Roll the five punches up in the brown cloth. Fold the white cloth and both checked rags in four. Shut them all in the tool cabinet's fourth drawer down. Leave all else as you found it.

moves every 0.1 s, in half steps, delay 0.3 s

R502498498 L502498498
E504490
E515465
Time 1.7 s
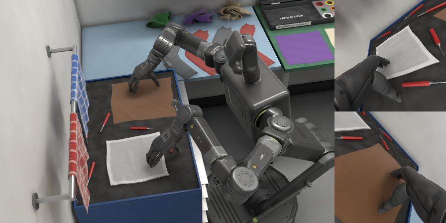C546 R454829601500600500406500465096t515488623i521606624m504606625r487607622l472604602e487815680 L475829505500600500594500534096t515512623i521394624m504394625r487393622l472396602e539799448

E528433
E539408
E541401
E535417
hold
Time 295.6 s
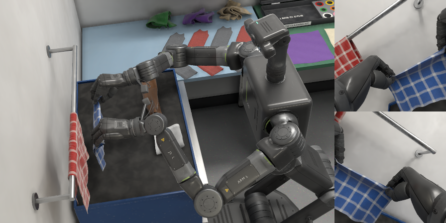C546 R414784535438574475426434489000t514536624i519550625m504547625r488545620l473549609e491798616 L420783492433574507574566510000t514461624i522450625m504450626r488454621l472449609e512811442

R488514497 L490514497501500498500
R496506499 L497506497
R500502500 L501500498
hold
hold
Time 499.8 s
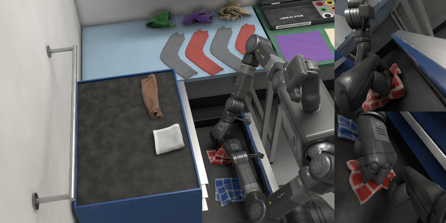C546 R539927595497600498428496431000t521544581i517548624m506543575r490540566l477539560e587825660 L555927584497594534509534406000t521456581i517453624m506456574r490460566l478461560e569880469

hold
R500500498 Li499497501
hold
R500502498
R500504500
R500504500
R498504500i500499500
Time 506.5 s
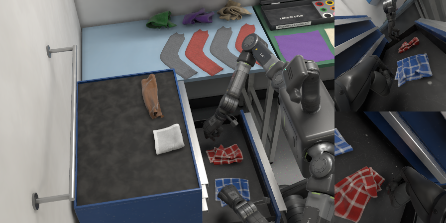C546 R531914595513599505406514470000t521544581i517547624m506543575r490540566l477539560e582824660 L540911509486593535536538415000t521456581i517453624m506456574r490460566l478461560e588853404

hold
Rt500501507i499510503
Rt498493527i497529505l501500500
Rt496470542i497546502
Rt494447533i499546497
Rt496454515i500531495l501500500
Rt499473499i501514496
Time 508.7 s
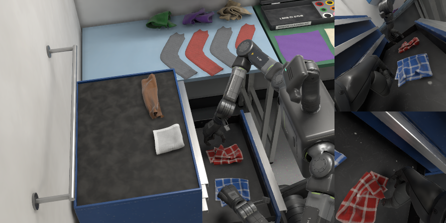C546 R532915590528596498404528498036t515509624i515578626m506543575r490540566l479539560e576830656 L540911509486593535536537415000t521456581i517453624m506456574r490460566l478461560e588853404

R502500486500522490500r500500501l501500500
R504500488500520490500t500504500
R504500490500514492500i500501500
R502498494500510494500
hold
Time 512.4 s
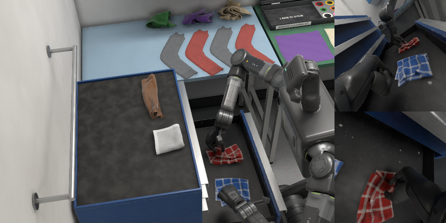C546 R536923584539592490412540523007t515529625i516559626m507543575r490540566l479539559e569839651 L540911509486593535536537415000t521456581i517453624m506456574r490460566l478461560e588853405

Rt500506500i501492498
Rt500506499
Rt500508499
Rt500505499i500498500
Rt501509497i501493497m499500499r500500499l500500499
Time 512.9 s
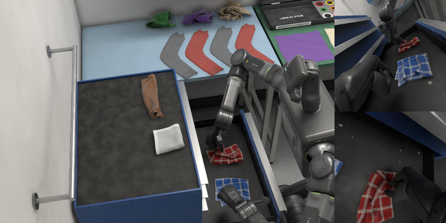C546 R536923584539592490412540523000t515536625i517551626m507543575r490540566l479539559e569839651 L540911509486593535536537415000t521456581i517453624m506456574r490460566l478461560e588853405

Rt501514495i502487495m500500497r500500497l500500498
Rt502517494i503484494l500500497
Rt502519494i503485494m500500497r500500497
Rm500500497r500500497l501500497
R502496500m500500497r500500497
Rm500500497r500500497l500501498
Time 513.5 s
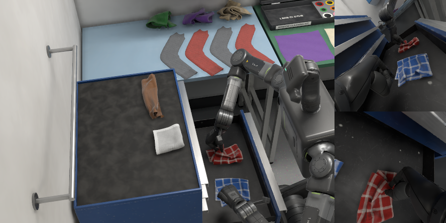C546 R536923584539592490412540523000t515536625i517550625m507543572r490540564l479539557e569839651 L540911509486593535536537415000t521456581i517453624m506456574r490460566l478461560e588853405

Rm500500497r500500497l500500498
R502496500m500500497l500500498
Rm500500497r500501498l500501498
Rm500500497
R500496498m500501498r500501499l500501499
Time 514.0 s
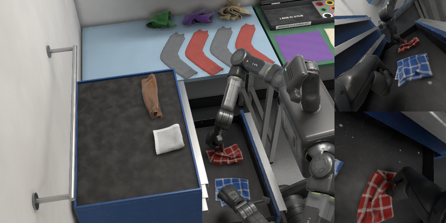C546 R536923584539592490412540523000t515537625i517551626m506543567r490540560l479540554e569839651 L540911509486593535536537415000t521456581i517453624m506456574r490460566l478461560e588853405

Rr499501499l500501499
Rm500501499
R502498500m500501499r500501499
Rr500501499
hold
Rr500502499
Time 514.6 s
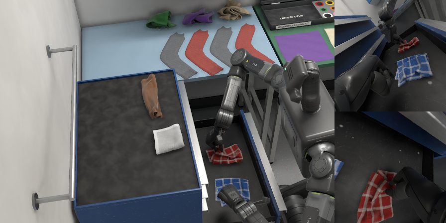C546 R536922584539592490411540523000t515537625i517552626m506545563r490542557l478542551e569839651 L540911509486593535536537415000t521456581i517453624m506456574r490460566l478461560e588853405

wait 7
R500496500500498502500
R496492498500494502500
R494488498500490504500
R490486496500488506500
R490488498500486506500
R488488498500486506500
R488490498500484508500
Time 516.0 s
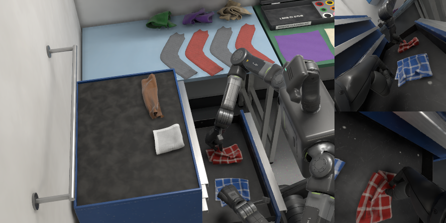C546 R535921584538592492410539519000t515537625i517552626m506545563r490543556l478542551e569838651 L540911509486593535536537415000t521456581i517453624m506456574r490460566l478461560e588853405

R488490498500484508500
R490494498500484508500
R490496500500486506500
R490498500500484506500
R488498500500484508500
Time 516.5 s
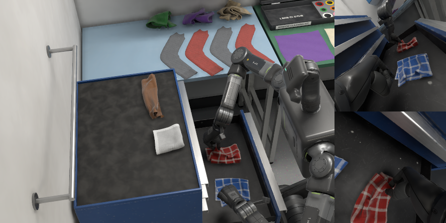C546 R532919584533594497406533508000t515537625i517552626m506545563r490543556l478542551e569837652 L540911509486593535536537415000t521456581i517453624m506456574r490460566l478461560e588853405

R490500500500484508500
R490500500500486506500
R492500500500486506500
R492500500500488506500
R494500500500492504500
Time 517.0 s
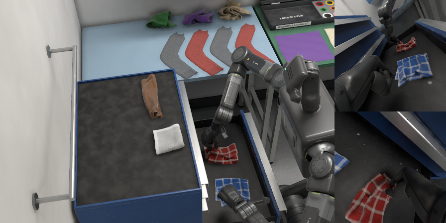C546 R529919584528596501404528495000t515537625i517552626m506545563r490543556l478542551e570836652 L540911509486593535536537415000t521456581i517453624m506456574r490460566l478461560e588853405

R496500500500494504500
R498498498
hold
hold
hold
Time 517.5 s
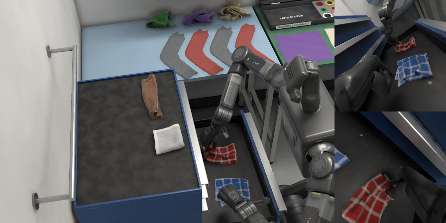C546 R527920584524597503404524488000t515537625i517552626m506545563r490543556l478542551e570836652 L540911509486593535536537415000t521456581i517453624m506456574r490460566l478461560e588853405

R500500500500498502500
R498502500498498504500
R496504500498496508500
R494506498498496512500
R494508498498494514500
R494508500498496514500
R494508500496496516500
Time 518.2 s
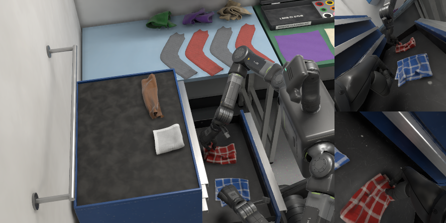C546 R526921584520598503403520485000t515537625i517552626m506545563r490543556l478542551e571836653 L540911509486593535536537415000t521456581i517453624m506456574r490460566l478461560e588853405

R494508500496496516500
R496510498496496516500
R496510498498496516500
R498508498498496514500
R498506500498496512500
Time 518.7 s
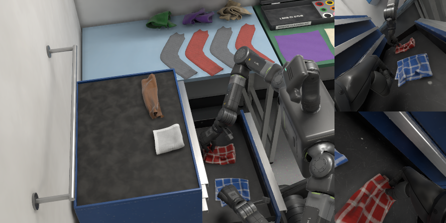C546 R524923584508600501402508481000t515537625i517552626m506545563r490543556l478542551e573837653 L540911509486593535536537415000t521456581i517453624m506456574r490460566l478461560e588853405

R498504500498498508500
R500504500498498506500
hold
hold
hold
